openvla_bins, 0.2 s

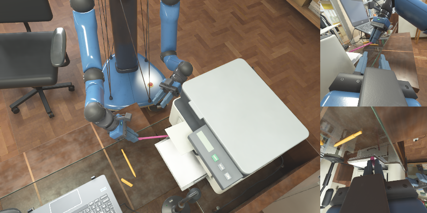R -110 132 1083, 60 50 63, -9 -73 67, 10. L -4 -17 1156, -57 74 -37, -77 -31 56, 36. Camera 1077, 7 -50 -87

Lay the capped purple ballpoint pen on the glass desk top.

128 136 128 144 154 182 0 128 128 128 128 128 128 98
